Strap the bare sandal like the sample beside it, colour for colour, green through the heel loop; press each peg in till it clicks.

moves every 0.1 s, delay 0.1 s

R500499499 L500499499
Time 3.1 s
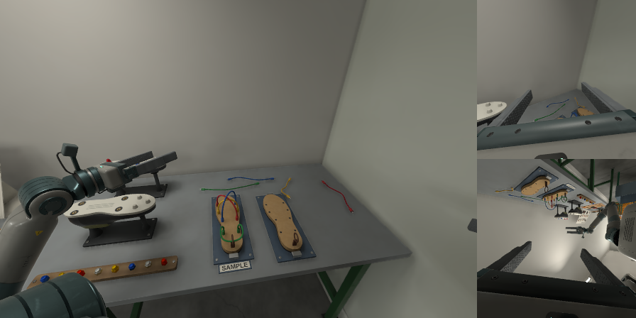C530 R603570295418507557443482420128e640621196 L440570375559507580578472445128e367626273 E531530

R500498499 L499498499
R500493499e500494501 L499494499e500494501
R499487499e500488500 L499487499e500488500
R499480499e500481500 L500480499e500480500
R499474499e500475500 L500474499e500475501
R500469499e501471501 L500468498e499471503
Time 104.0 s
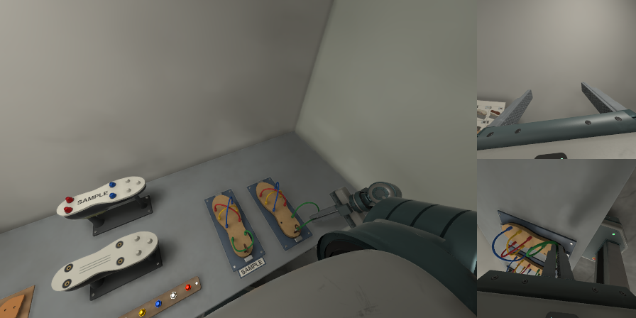C549 R571678323444583506542534416005e630620237 L341562260464507593589472537128e387619144 E473549

R474503485
R479506488
R485507491
R491505494
R496503497
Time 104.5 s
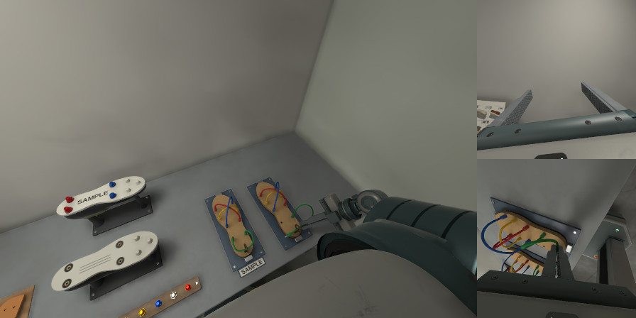C549 R562680318444583506542534416005e627623234 L341562260464507593589472537128e387619144 E473549

R498501499
hold
hold
hold
R500500500500500500516
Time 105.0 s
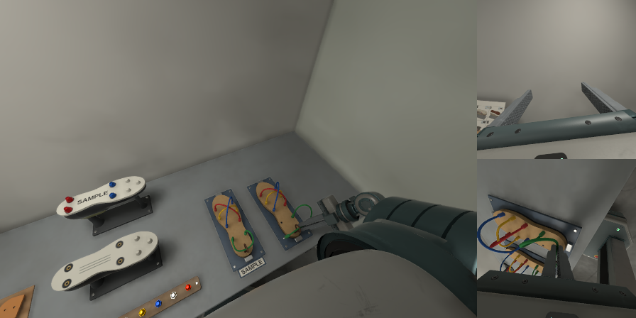C549 R561681317444583506542534416005e626623233 L341562260464507593589472537128e387619144 E473549

hold
hold
hold
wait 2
R504495500
R509489499500500500503
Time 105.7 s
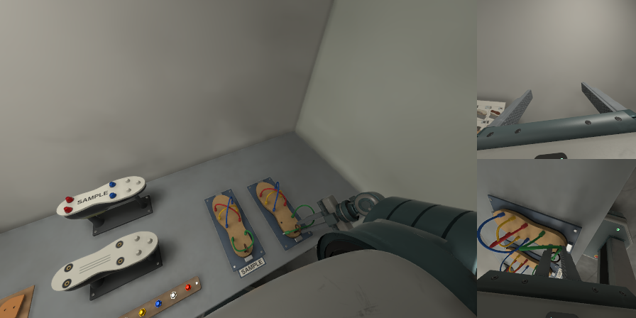C549 R561681317444583506542534416021e626623233 L341562260464507593589472537128e387619144 E473549

R517479499
R523471498
R524462499500498500500
R518456501498496501500
R505452503494492501500
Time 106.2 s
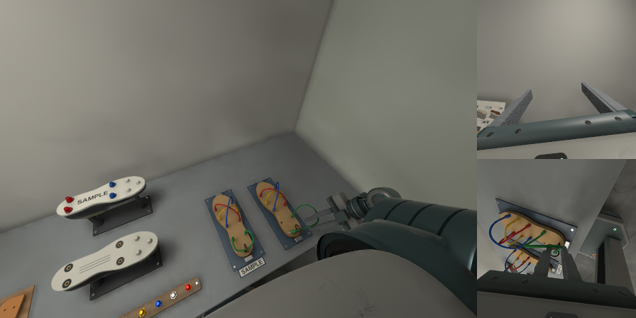C549 R568670317444583505543534416024e633615233 L341562260464507593589472537128e387619144 E473549

R491452505490489500503
R477465503488491497500
R468484500488497494500
R461511493489508490500
R460532488490517487500e487522523
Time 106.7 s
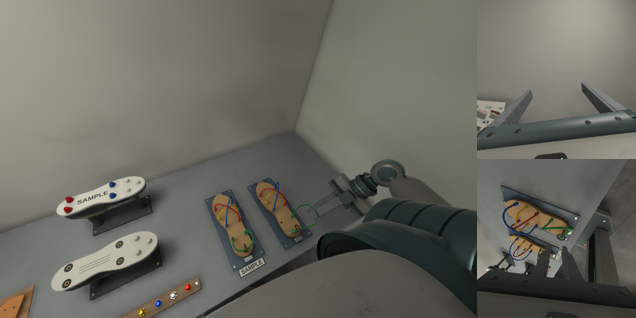C549 R562656317447584489551521417027e641609255 L341562260464507593589472537128e387619143 E473549

R464544486492524486500
R472545487495526486500
R482537491497523489500
R489528494499517492500
R495518497499510496500
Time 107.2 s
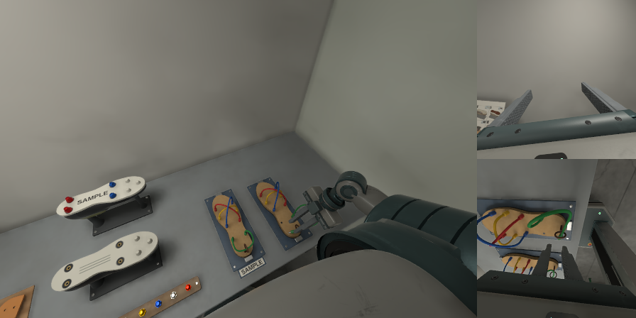C549 R550673313461592494525504403027e632622254 L341562260464507593589472537128e387619144 E473549

R497511499500505498500
R500506500
hold
hold
hold
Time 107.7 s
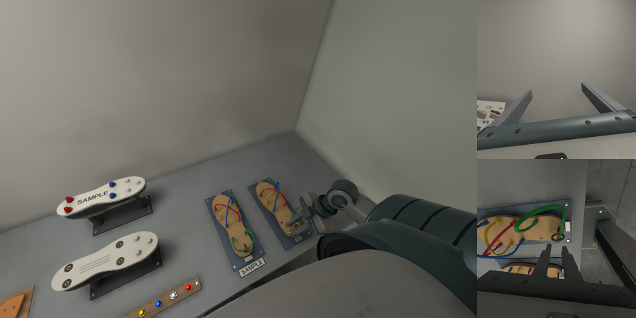C549 R549677312464593497519504402027e630624253 L341562260464507593589472537128e387619143 E473549

R500499500502499502500
R499500500504498504500
R499500500509497508500
R499500499515495511500
R501498497523493513500
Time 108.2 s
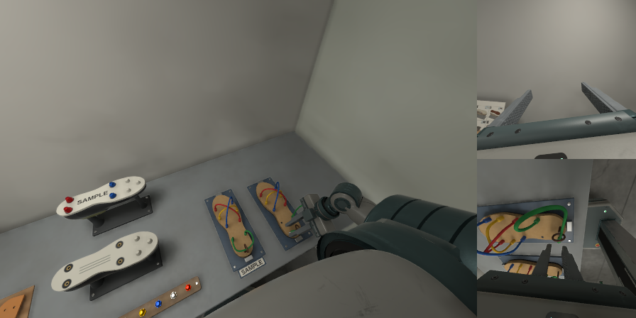C549 R548677312457590503521513403027e630622245 L341562260464507593589472537128e388619143 E473549

R504496494530492513500
R508493491533492508500
R512492488533494501500
R512493489527496493500
R511497492520498489500
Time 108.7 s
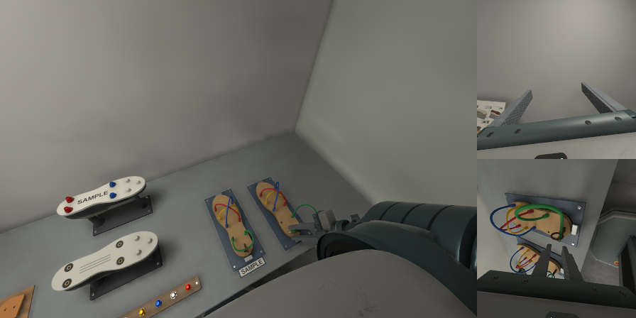C549 R551675309448578534529553420027e626611213 L341562260464507593589472537128e387619144 E473549

R507500497512499490500
R504503501506500493500
hold
R501502502
hold
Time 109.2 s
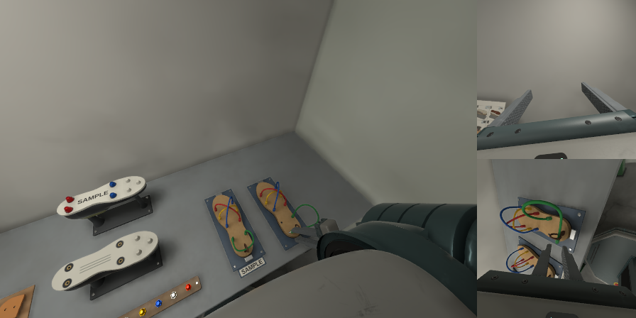C549 R553675308455579542535559427027e621611205 L341562260464507593589472537128e388619144 E473549

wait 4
R501501501
hold
hold
hold
R499505505500499503500
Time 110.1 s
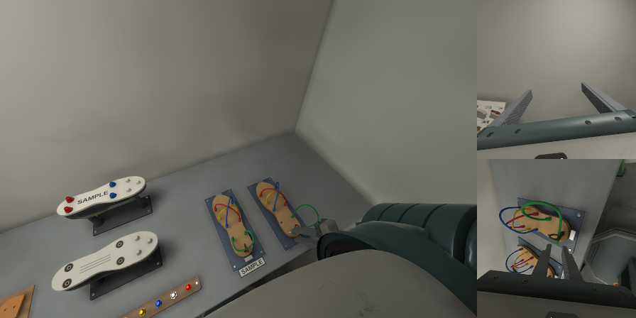C549 R553676309455579542535559427027e621611205 L341562260464507593589472537128e387619144 E473549

R497511509499499506500
R497514512499499506500
R498514511499500504495
R499509507
R500505503
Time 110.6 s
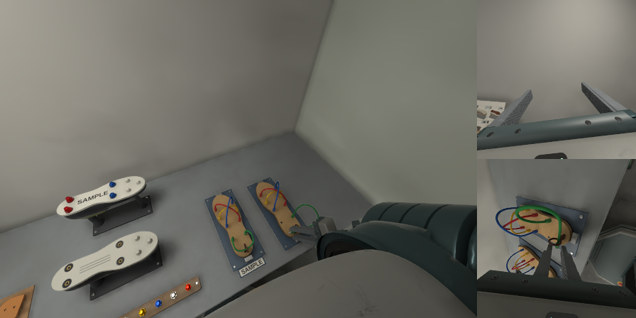C549 R552680312450576541532560427022e623613209 L341562260464507593589472537128e387619144 E473549

R500502501
hold
R500500501500500500495
hold
R501500501500500500483
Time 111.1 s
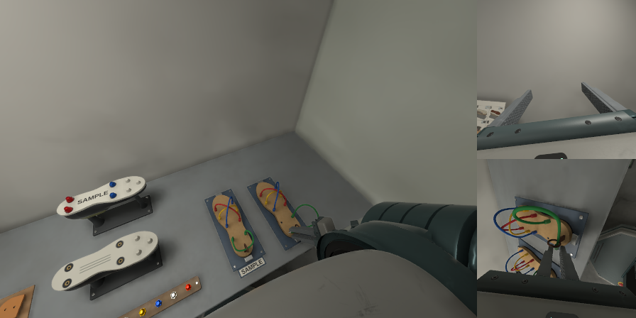C549 R552681312450576541532560427017e623614210 L341562260464507593589472537128e387619144 E473549

hold
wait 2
R497502500
R492503500500500499500
R485506501500499498500
R479508502501497496500
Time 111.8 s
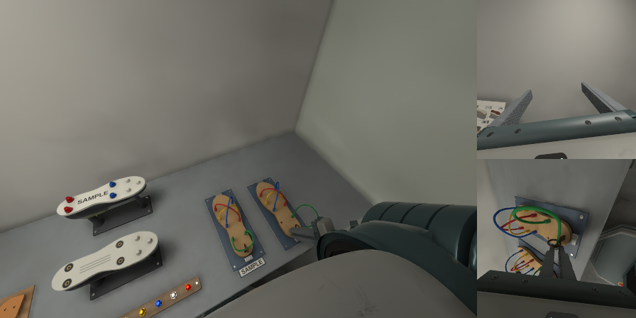C549 R550681312451577541532560427010e620616210 L341562260464507593589472537128e387619144 E473549

R470512507503492489500
R463513512506488481500
R462512519510485473500
R467507525513483467500
R479501526515483463500
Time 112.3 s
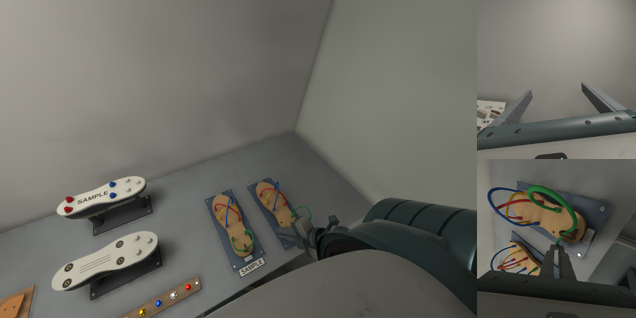C549 R537686316463583542555555437010e605634218 L341562260464507593589472537128e387619144 E473549

R491495524517484460500
R505490518519486459500
R515487513519488458500e473514501
R523486508519491459500e482505493
R526487504518493462500e489500488
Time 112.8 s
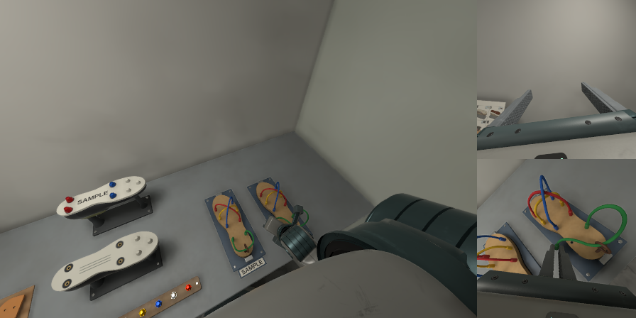C549 R535685324497583556588529462010e592644224 L341562260464507593589472537128e388619143 E473549

R525490501513496472500
R521494498508498483500
R515498498
R510502499
hold
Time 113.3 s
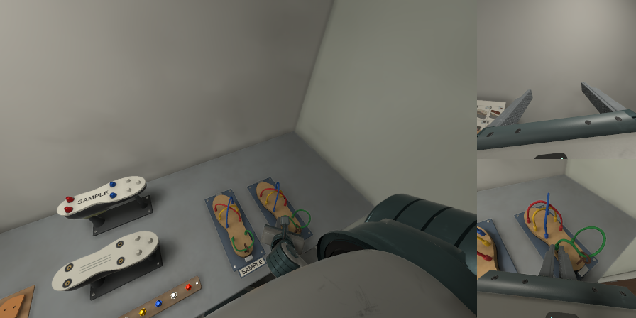C549 R544681324522568570595500470010e591643220 L341562260464507593589472537128e388619144 E473549

hold
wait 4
R502500500
hold
hold
hold
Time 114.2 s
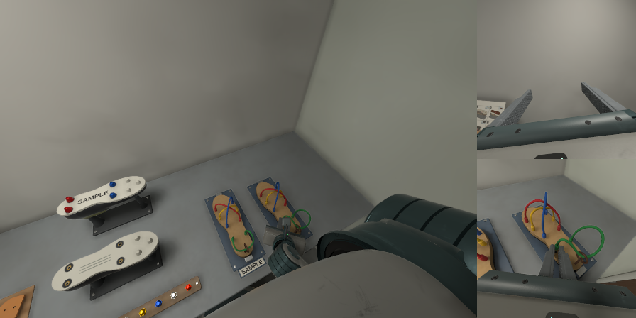C549 R545682324522568570595500470010e592643219 L341562260464507593589472537128e388619144 E473549

R501503499
R500506498
R500508498
R501508499
R501507500
R501506501
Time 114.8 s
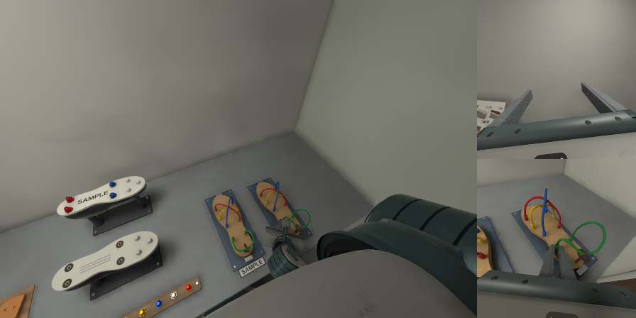C549 R545684324522568570595500470010e591642219 L341562260464507593589472537128e388619144 E473549

hold
R501503500
hold
hold
R501506499
R502509498
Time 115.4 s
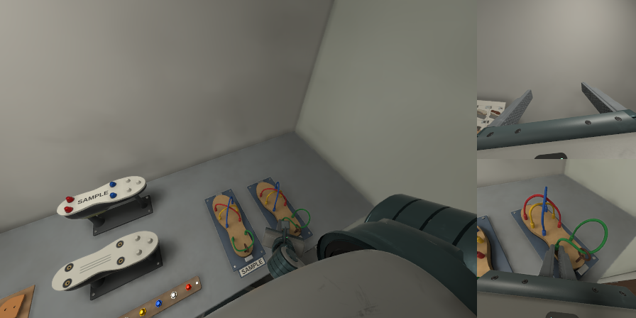C549 R545685324522567570595500470010e592642218 L341562260464507593589472537128e388619144 E473549

R502512498
R503513498
hold
R503511498
R502506499e503502505
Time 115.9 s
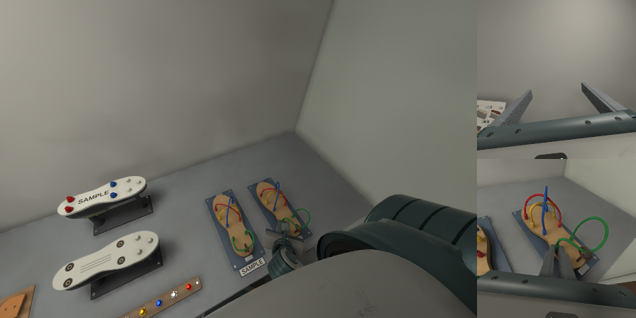C549 R545686324522566572595500470010e592642218 L341562260464507593589471537128e388619144 E473549

R502502500e502502506
R502501500e501502506
R502501500497500500500e499502503
hold
hold
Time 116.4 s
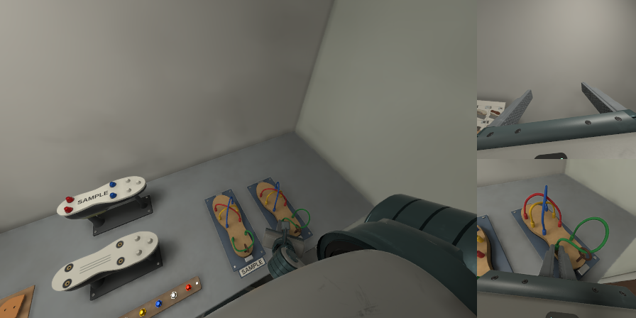C549 R545686324522568570595500470010e592642219 L341562260464507593589472537128e388619144 E473549

hold
hold
R501500500499500500510
R501499500499500500507
R502496502
R503494505
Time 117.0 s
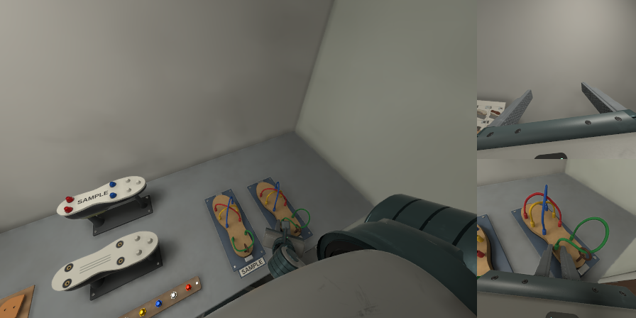C549 R545686324522568570596500470020e592642219 L341562260464507593589472537128e388619144 E473549

R502494505
hold
hold
R501500500
R501500500500500500483
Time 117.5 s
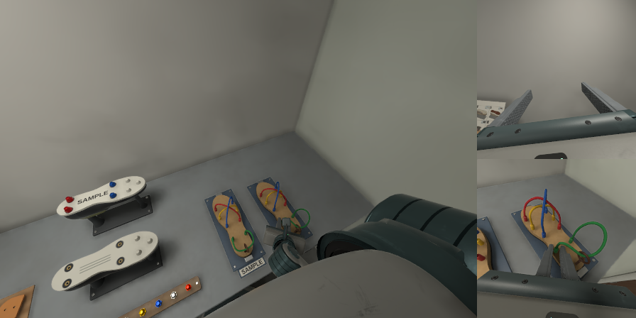C549 R545684325522568570595500470017e592643220 L341562260464507593589472537128e388619144 E473549

hold
hold
hold
R501502500502500500500
R500504499503500499500
R501509498
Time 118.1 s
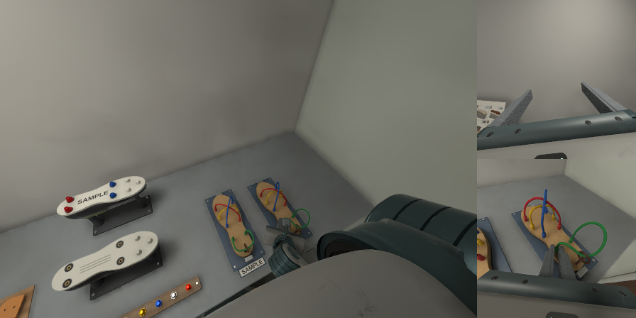C549 R545684325522567571595500470010e592642220 L341562260464507593589472537128e388619144 E473549

R502514497
R502517497
R502519497
R502519497
R502518498
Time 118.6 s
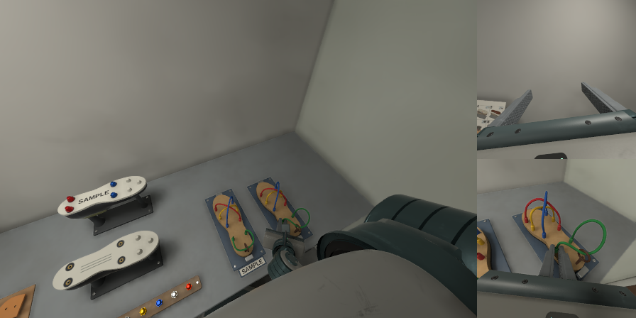C549 R545684326523562575596501471011e593641218 L341562260464507593589471537128e388619145 E473549

R502511499
R501505500494500501500e503503508
R501503500
hold
hold
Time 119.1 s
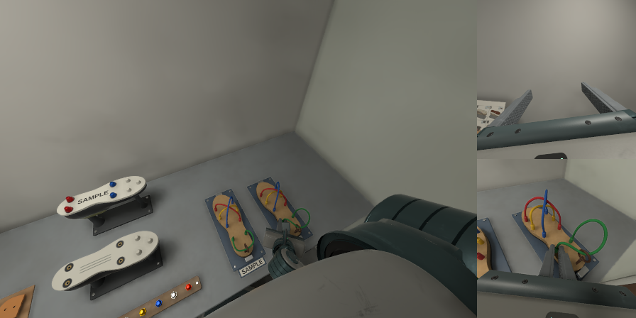C549 R545684325522565573596500471010e593642218 L341562260464507593589472537128e388619144 E473549

hold
R501502500
hold
R502508499
R502514497
R503518497
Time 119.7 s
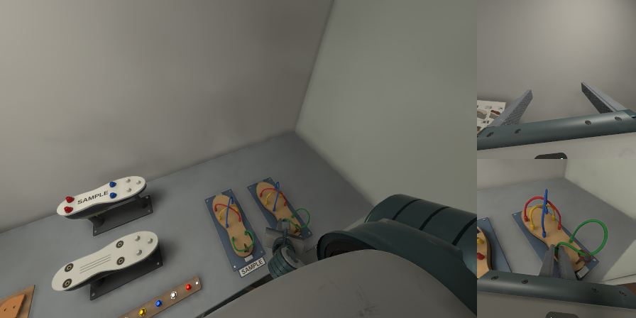C549 R545685325522565573596500471010e593641219 L341562260464507593589472537128e388619144 E473549

R503521496
hold
R503520497
R502512498
R501505500
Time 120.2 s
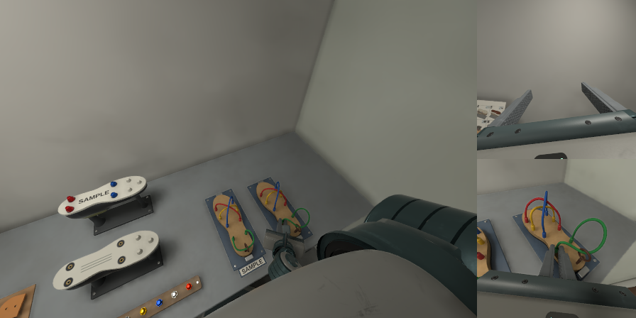C549 R546685326522561576596501471010e593641218 L342562260464507593589471537128e388619145 E473549

R501503500
hold
hold
hold
hold
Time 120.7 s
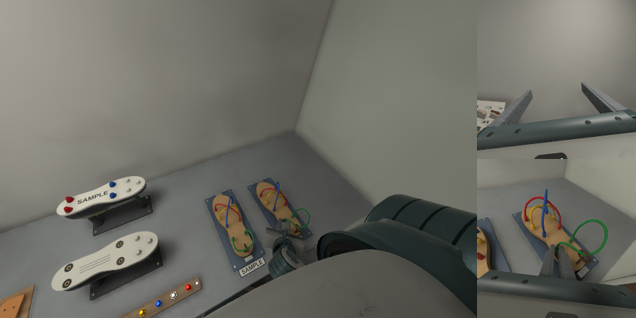C549 R545685325522565573596500471010e592642218 L341562260464507593589472537128e388619144 E473549

hold
R502509498
R503515497e503499501
R503519497
R503522497
R502522497
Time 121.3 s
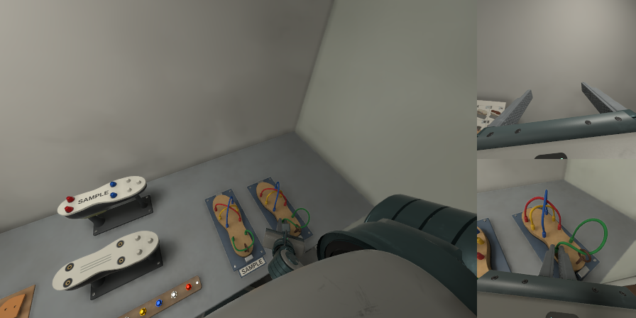C549 R545685325522563575596501471010e593641218 L341562260464507593589471537128e388619145 E473549

R502522496
R502522495
R503522494
R504522495
R505522495
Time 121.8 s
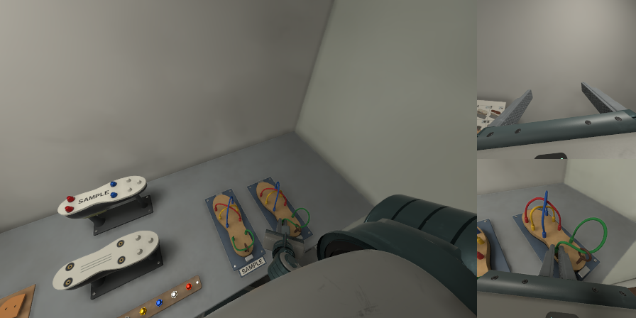C549 R545685326522561576596501471010e593641218 L342562260464507593589471537128e388619145 E473549

R504522497
hold
hold
R503522496
hold
